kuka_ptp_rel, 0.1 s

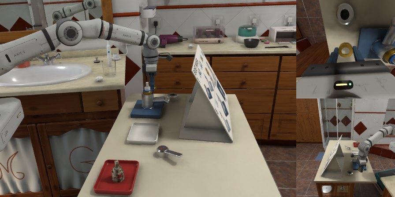R joints -20 68 41 0 71 -149, 761 262 69, 0 0 -100, -19 -98 0, 46. Torso joints 487. Camera 589 -966 533, 11 91 -39, 99 -14 -4

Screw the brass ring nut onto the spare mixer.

PTP_REL {A1 0.81, A2 -2.91, A3 2.79, A4 -0.20, A5 0.20, A6 -1.48}
GRIP(35.4)
